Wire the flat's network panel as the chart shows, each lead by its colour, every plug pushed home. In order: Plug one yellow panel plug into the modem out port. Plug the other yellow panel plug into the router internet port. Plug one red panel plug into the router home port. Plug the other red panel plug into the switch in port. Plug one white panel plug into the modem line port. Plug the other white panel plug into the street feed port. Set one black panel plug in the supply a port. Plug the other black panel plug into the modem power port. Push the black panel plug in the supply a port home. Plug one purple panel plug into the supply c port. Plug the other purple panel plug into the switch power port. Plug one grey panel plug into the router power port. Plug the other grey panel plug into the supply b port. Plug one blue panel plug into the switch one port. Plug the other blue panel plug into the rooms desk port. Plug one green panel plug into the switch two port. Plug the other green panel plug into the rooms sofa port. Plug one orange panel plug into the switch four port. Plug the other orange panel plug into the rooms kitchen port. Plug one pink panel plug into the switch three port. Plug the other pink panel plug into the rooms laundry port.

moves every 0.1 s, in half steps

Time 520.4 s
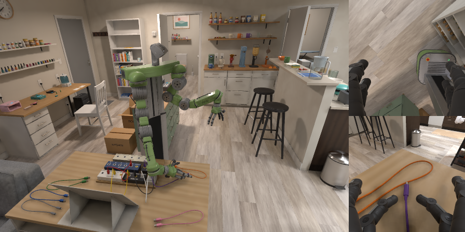C525 R505736521578547542547500412126t518418643i518583643m482524647r482475647e437677563 L582698641500600500421500439126t518574647i518426647m482426647r482574647e514663664

R522516516500506497500
R520516518500506497500
R514516512502506499500
R507520507
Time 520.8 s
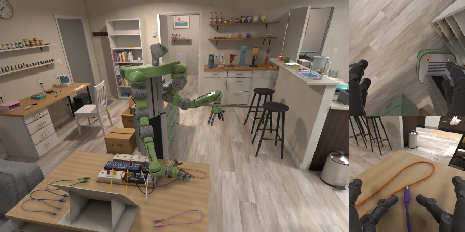C525 R509740524580546539544500410126t518418643i518583643m482524647r482475647e437680566 L583698641500600500421500439126t518574647i518426647m482426647r482574647e514663664

R502514503
hold
hold
Rm500501500
hold
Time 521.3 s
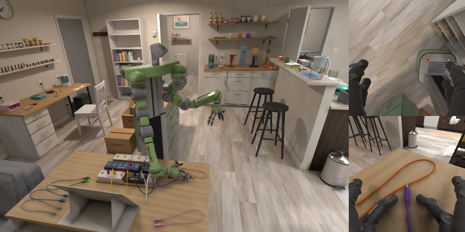C525 R510742524580546539543500410126t518418643i518583643m482524647r482475647e438680566 L583698641500600500421500439126t518574647i518426647m482426647r482574647e514663664

hold
Rm500501499
R500498500
hold
Rm500500501
hold
Rm500491501r500508500
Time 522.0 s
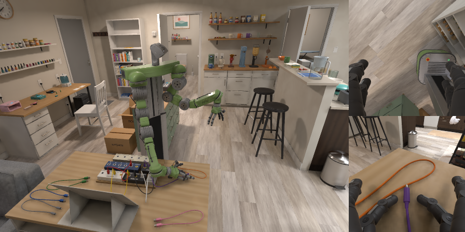C525 R510742524580546539543501410126t518418643i518583643m482525647r482475647e438680566 L583698641500600500421500439126t518574647i518426647m482426647r482574647e514663664

Rm500484500r500515500
hold
hold
Rr500504499
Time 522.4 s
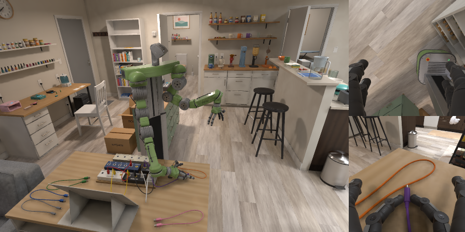C525 R510742524580546539543501410126t518418643i518583643m482513647r482487648e438680566 L583698641500600500421500439126t518574647i518426647m482426647r482574647e514663664

Rm500494498r500507498
Rt500499500m500491497r500509497
Rm500489496r500512496
Rm500487496r500513495
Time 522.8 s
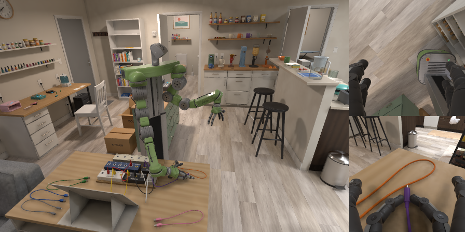C525 R510741524580546539543501410126t518417643i518583643m482512647r482488647e438680566 L583698641500600500421500439126t518574647i518426647m482426647r482574647e514663664

Rm500486495r500515494
Rm500484493r500516493
hold
hold
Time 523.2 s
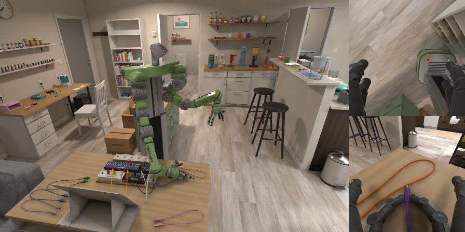C525 R510741524580546539543501410126t518417643i518583643m482511647r482489647e438680566 L583698641500600500421500439126t518574647i518426647m482426647r482574647e514663664

R500478503
R500456503
R498444501
R498444501
